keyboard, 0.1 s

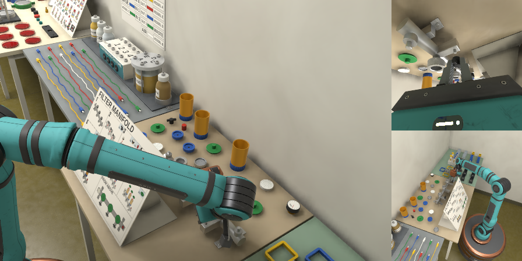R 77 799 665, -20 85 49, -93 -1 -37, 17. Base. Camera 901, 3 61 80, 100 -5 0

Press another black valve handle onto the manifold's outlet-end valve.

> f3 w1 x7
